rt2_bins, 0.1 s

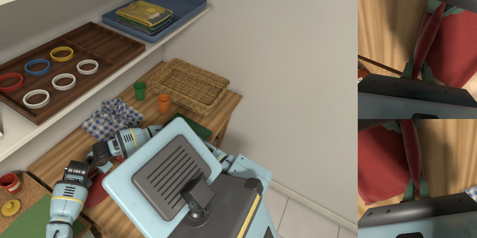R 665 -37 824, 31 0 -95, 95 -2 31, 12. L 675 76 828, 32 0 -95, -95 1 -32, 21. Base. Camera 74 288 1867, 33 -59 -74, -83 -56 7

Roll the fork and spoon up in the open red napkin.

0 133 128 127 128 126 129 232 133 128 128 128 126 129 211 128 128 128
